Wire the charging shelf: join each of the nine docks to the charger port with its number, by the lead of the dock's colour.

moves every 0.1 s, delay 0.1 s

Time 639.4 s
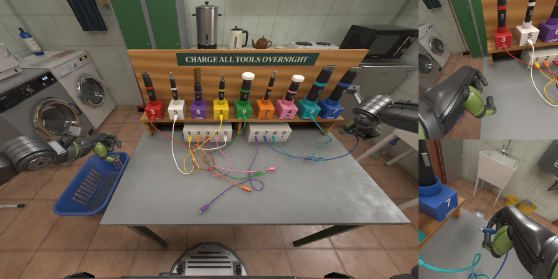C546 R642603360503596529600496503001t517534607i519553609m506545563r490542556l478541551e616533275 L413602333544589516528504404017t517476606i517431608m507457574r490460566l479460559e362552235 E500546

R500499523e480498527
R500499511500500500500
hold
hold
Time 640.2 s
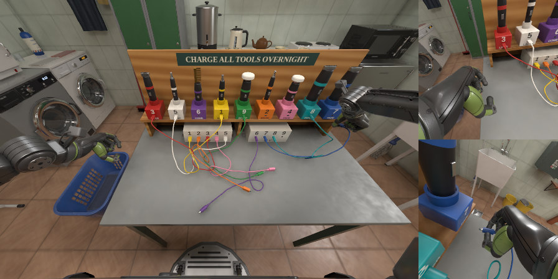C546 R642603369504596527600496501001t517534607i519553609m506545563r490542556l478541551e611532282 L413602333544588516528504404017t517476606i517431608m507457574r490460566l479460559e362552234 E500546

R500498498
hold
hold
hold
R501498503504502500500
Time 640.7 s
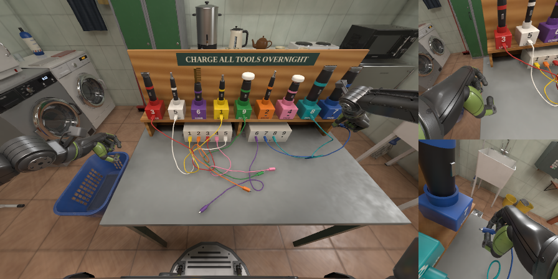C546 R642603369504596527600496501001t517534607i519553609m506545563r490542556l478541551e611532282 L413602333544588516528504404017t517476606i517431608m507457574r490460566l479460559e362552234 E500546

R501498507508504500500
R501498510511505499500
R502498512512506499500
R502498510510506499500
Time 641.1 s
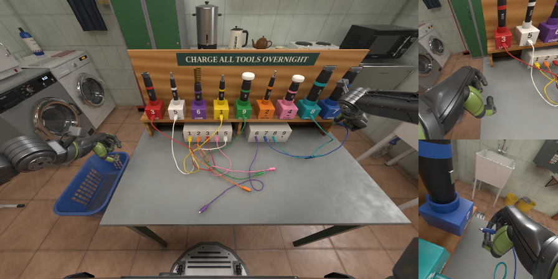C546 R643603373507592539600495495001t517534607i519553609m506545563r490542556l478541551e610533283 L413602333544588516528504404017t517476606i517431608m507457574r490460566l479460559e362552234 E500546

R501498507508504499500
R500498503505502499500
hold
hold
